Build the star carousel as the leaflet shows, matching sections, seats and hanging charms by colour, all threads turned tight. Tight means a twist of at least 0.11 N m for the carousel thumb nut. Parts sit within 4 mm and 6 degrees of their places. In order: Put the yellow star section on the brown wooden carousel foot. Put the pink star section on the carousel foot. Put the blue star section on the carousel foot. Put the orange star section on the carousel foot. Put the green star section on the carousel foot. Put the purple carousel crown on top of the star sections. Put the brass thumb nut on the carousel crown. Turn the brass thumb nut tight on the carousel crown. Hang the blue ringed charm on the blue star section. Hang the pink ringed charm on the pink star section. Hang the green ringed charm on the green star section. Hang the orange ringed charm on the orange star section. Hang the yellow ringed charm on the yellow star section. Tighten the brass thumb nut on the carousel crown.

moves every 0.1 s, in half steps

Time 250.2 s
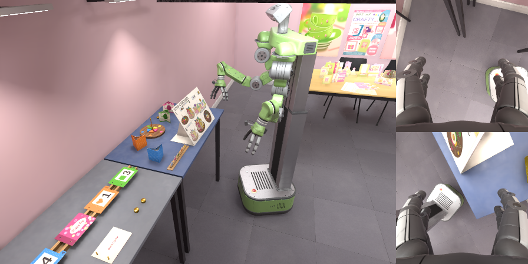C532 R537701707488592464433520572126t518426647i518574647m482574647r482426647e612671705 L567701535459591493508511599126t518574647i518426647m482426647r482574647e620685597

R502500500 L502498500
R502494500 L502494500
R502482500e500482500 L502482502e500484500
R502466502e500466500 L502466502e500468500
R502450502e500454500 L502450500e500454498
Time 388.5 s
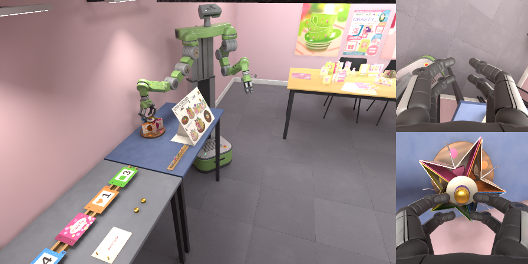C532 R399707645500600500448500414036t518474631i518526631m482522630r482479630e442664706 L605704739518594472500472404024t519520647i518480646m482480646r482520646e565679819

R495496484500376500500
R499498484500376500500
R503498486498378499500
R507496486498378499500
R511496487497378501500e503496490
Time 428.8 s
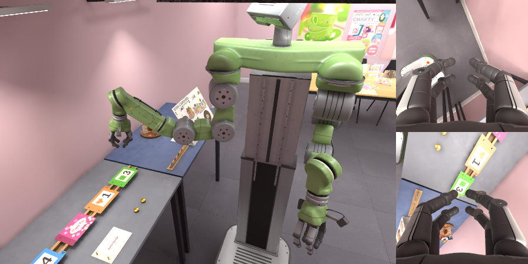C532 R402656485478597513404482478013t518486647i518514646m482514647r482486646e481637477 L580676363489594469425472440024t519520647i518480646m482480646r482520646e617652444

hold
hold
R528522532506472502500e537522510
R552546559511444504500e574548520 Le499500497
R567560571515430506500
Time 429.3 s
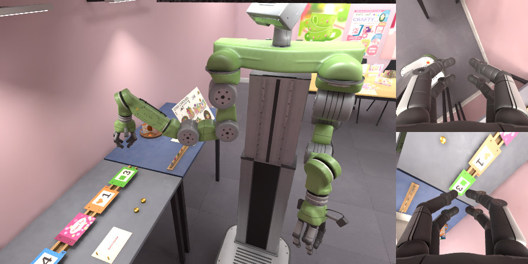C532 R407661492475596512410481460013t518486647i518514646m482514647r482486646e488642479 L579676363490594469425472440024t519520647i518480646m482480646r482520646e617652444

R566560573516430504500
R563566570519432501500
R558570566524432499500
R554572560529432492500
R548570553534436485500
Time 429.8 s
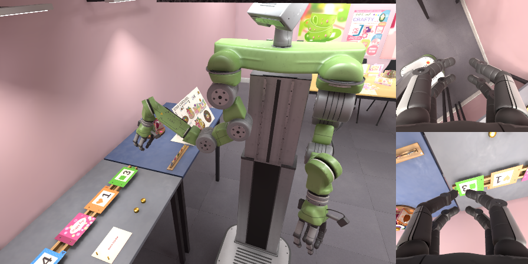C532 R422678509467594511451493413013t518486647i518514646m482514647r482486646e508654481 L580676363489594469425472440024t519520647i518480646m482480646r482520646e617652444

R545568545539438477500
R541564538543442472500
R539562532545446466500
R535560526545448462500
R530556522545452457500
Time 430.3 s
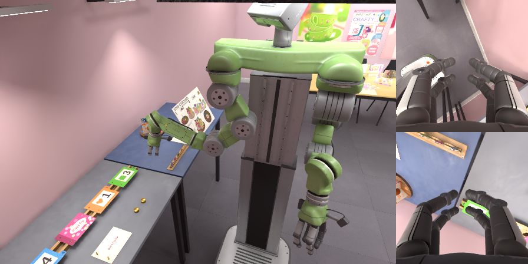C532 R433695519482593532504533406013t518486647i518514646m482514647r482486646e515656478 L580676363489594469425472440024t519520647i518480646m482480646r482520646e617652444

R525554518544456453500
R522552515544460448500
R523550513543464444500
R520546510540468441500
R520546508539472438500
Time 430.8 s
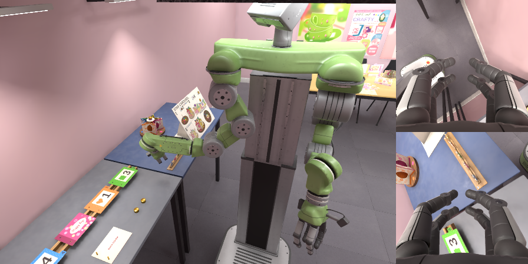C532 R439708524507577563555550433013t518486647i518514646m482514647r482486646e512657477 L580676363489594469425472440024t519520647i518480646m482480646r482520646e617652444

R519546505538476435500
R517546505536478435500
R516544504534482434500
R516544504534488434500
R514538503530492441500
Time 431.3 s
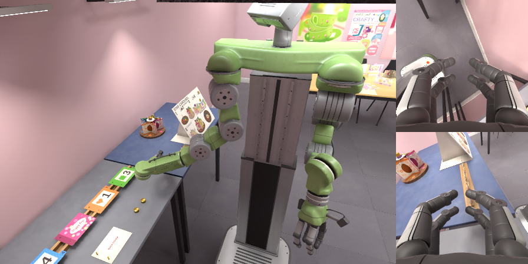C532 R444719526529541586588523459013t518486647i518514646m482514647r482486646e494658475 L580676363489594469425472440024t519520647i518480646m482480646r482520646e617652444

R512532503525496447500
R512526503519498456500
R508514501511498472500
hold
hold
